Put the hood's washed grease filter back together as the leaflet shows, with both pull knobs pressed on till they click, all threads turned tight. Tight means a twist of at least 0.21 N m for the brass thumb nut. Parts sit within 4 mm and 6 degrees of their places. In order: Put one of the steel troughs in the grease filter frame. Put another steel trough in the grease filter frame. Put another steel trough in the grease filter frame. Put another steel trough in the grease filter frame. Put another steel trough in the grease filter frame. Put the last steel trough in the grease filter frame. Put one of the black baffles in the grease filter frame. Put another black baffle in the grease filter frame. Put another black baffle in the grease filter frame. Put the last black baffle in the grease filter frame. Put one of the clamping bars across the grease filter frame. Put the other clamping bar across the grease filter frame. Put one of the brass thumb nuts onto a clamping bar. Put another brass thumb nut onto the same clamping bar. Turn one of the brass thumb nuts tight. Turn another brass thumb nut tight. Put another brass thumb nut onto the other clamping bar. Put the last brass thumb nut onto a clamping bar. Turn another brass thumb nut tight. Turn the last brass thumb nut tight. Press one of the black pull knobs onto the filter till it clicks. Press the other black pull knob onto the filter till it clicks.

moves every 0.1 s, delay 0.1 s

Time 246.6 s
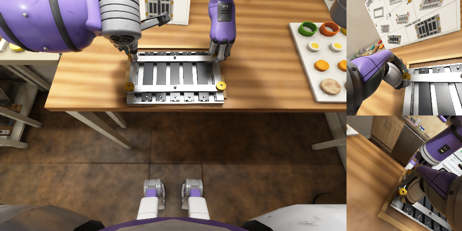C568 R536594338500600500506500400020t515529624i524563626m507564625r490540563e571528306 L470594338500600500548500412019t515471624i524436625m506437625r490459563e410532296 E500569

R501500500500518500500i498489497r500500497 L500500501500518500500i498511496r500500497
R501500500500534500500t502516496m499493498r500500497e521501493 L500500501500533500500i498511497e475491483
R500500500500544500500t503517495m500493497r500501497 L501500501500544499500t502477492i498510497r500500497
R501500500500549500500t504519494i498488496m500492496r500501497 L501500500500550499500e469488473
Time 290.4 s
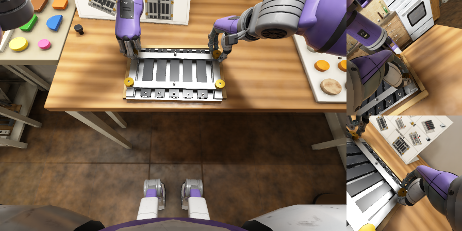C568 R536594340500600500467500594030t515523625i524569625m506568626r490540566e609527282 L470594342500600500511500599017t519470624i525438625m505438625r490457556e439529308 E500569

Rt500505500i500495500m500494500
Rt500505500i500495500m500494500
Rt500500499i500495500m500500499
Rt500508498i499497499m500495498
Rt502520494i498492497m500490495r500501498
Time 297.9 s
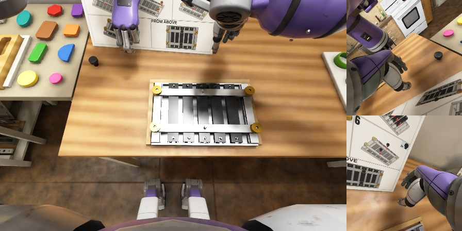C568 R536588342500600500553500585037t515521624i524573625m506573625r490540566e593530296 L470588343500600500512500599036t515479624i524428625m506428625r490460566e440525309 E500569

R500499500 L488493498500489500500
L480496496500482500500
L471498496500475500500
L467500495500470500500e458499485
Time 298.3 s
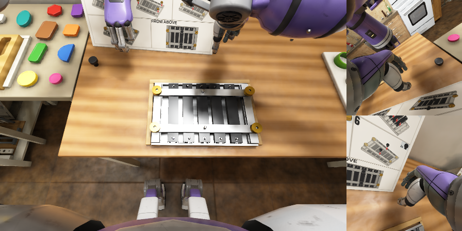C568 R536588342500600500553500585038t515520625i524573625m506573626r490540566e593530295 L465585343499600500496500600038t515479624i524427625m506427625r490460566e432524307 E500569

L465500495500468499500e456497481
L466500495500469499500
L465500494500469500500
L466501494499470500500
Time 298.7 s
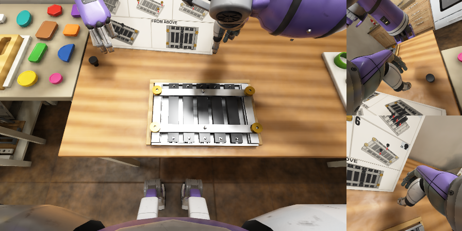C568 R536587342500600500553500585038t515520625i524573625m506574626r490540566e594530295 L450585341500600500452499587038t515479624i524427625m506427625r490460566e414523299 E500569

L473506496500476499500
L479513497500482500500
L488514498500489500500
L496511499500496500500
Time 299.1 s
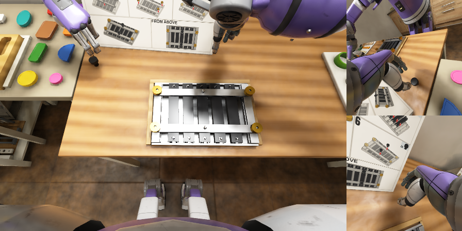C568 R536587342500600500553500585038t515520625i524573625m506574626r490540566e594530295 L438588339500600500422500563038t515479624i524427625m506427625r490460566e401525290 E500569

L499507500500499500500e500499500
hold
hold
hold
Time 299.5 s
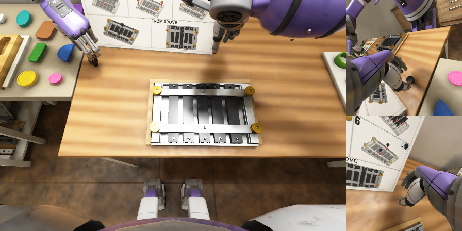C568 R536587342500600500553500585038t515520625i524573625m506574626r490540566e594530295 L436591338500600500420500560038t515479624i524427625m506427625r490460566e400526289 E500569

hold
hold
hold
R500500499
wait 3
L500505500
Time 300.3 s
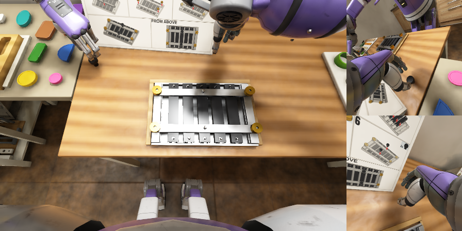C568 R536587342500600500553500585038t515520625i524573625m506574626r490540566e594530295 L436591338500600500420500560038t515479624i524427625m506427625r490460566e400526289 E500569

L500510501
L500515501500499500500
L500518500
L500515500
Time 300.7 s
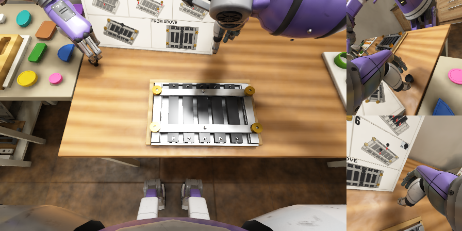C568 R536587342500600500553500585038t515520625i524573625m506574626r490540566e594530295 L436595338500600500420500559038t515479624i524427625m506427625r490460566e401528289 E500569

L500509500
hold
L501501500
hold
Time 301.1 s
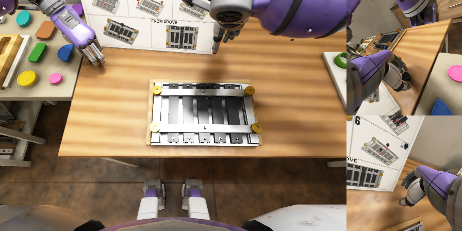C568 R536587342500600500553500585038t515520625i524573625m506574626r490540566e594530295 L436599338500600500419500559038t515479624i524427625m506427625r490460566e401530290 E500569

hold
R501498501 Lt500498500i500502500m500503500
R502495502 Lt500496500i500504500m500505500
R506494504500498500500 Lt500496500m500505500
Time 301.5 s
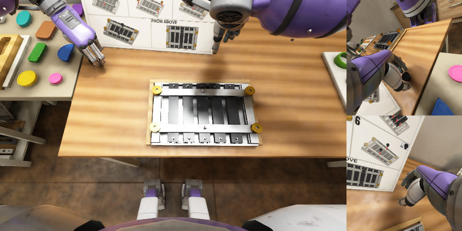C568 R536587342500600500553500585038t515520625i524573625m506574626r490540566e594530295 L437599338500600500419500559037t515479624i524427625m506427625r490460566e401530290 E500569

R511494508500497500500 Lt500496500i500504500m500505500
R517496513500496500500 Lt500497500i500504500m500505500
R522499516500494500500 Lt500497500i500504500m500505500
R526500518500493500500 Lt500497500i500504500m500505499
